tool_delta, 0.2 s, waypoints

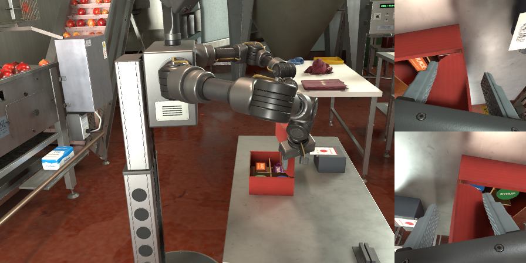R 323 559 1181, 7 87 50, -96 19 -18, 62. L 365 559 1471, -7 87 -49, 87 -19 -46, 62. Base. Camera 705, -1 34 94, 100 4 0

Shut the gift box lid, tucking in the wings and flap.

R476504501500500500501 L476502502500500500501 B500500500
